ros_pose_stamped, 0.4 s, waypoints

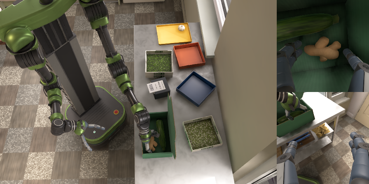R 493 -237 161, 79 22 -58, 27 -96 0, 126, tips 0 -75 146, 12 74 147, -12 74 147. L 725 4 36, 26 17 -95, 55 -84 0, 102, tips 0 60 145, 12 -59 147, -12 -59 146. Base. Camera 1091 -387 1634, -37 33 -87, 72 70 -5
right_pose: {position: {x: 0.4934, y: -0.2365, z: 0.1613}, orientation: {x: -0.879, y: -0.119, z: -0.456, w: 0.064}}
right_gripper: {position: 0.1261}
right_thumb: {thumb_x: 0.0000, thumb_y: -0.0749, thumb_z: 0.1456}
right_index: {index_x: 0.0115, index_y: 0.0736, index_z: 0.1467}
right_middle: {middle_x: -0.0115, middle_y: 0.0736, middle_z: 0.1467}
left_pose: {position: {x: 0.7250, y: 0.0040, z: 0.0361}, orientation: {x: -0.946, y: -0.282, z: -0.151, w: 0.045}}
left_gripper: {position: 0.1025}
left_thumb: {thumb_x: 0.0000, thumb_y: 0.0604, thumb_z: 0.1454}
left_index: {index_x: 0.0115, index_y: -0.0590, index_z: 0.1466}
left_middle: {middle_x: -0.0115, middle_y: -0.0593, middle_z: 0.1464}
base: {forward: 0.0000, left: 0.0000, turn_left: 0.000}

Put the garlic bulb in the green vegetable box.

right_pose: {position: {x: 0.4935, y: -0.2363, z: 0.1613}, orientation: {x: -0.879, y: -0.120, z: -0.456, w: 0.064}}
left_pose: {position: {x: 0.7211, y: 0.0219, z: 0.1253}, orientation: {x: -0.944, y: -0.290, z: -0.151, w: 0.045}}
left_gripper: {position: 0.1023}
left_thumb: {thumb_x: 0.0000, thumb_y: 0.0602, thumb_z: 0.1455}
left_index: {index_x: 0.0115, index_y: -0.0595, index_z: 0.1469}
left_middle: {middle_x: -0.0115, middle_y: -0.0597, middle_z: 0.1464}
base: {forward: 0.0001, left: 0.0000, turn_left: 0.000}
